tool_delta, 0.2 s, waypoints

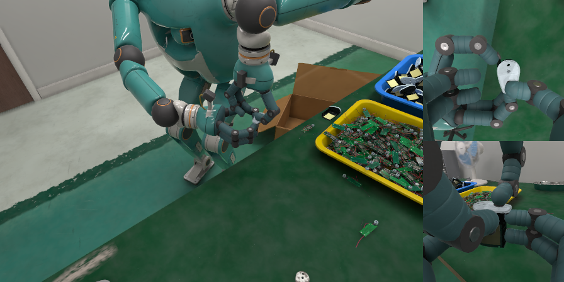R 79 428 507, 96 2 -27, -27 2 -96, 25, tips 0 -23 129, 12 19 130, -12 19 131. L 61 409 514, -1 100 2, 70 2 -72, 24, tips 0 20 127, 12 -21 131, -12 -21 130. Camera 545, -5 68 73, 100 8 0

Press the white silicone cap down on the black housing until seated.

R510497504501501499485t500504498i500497499m500497499 L500500513501501500507t500507508i500500500m500500500
